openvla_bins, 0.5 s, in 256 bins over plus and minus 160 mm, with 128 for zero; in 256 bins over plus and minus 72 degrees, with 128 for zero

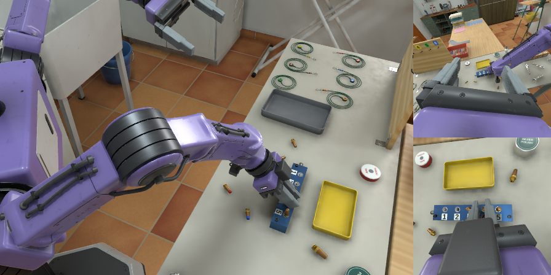R 209 150 882, 64 66 41, -28 68 -67, 15. L -6 -223 763, 79 60 -12, -61 74 -28, 94. Camera 786, 1 -69 -72

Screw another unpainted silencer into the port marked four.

135 130 124 128 127 127 46 127 125 131 128 127 127 255
